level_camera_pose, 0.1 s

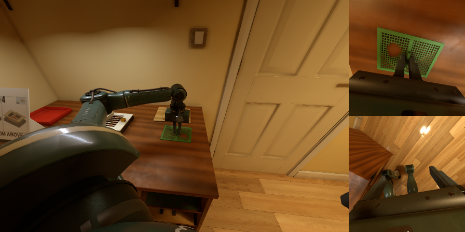R 365 248 48, 0 100 0, 71 0 -71, 110. L 14 397 450, 0 100 1, -99 -1 15, 11. Base. Head 45 34. Camera 415, 0 56 83, 100 0 0
R591562262500600500571500429110 L504599362500600501401499515011 B500500500 E500500

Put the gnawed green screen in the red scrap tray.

L504599362500600501401499515000
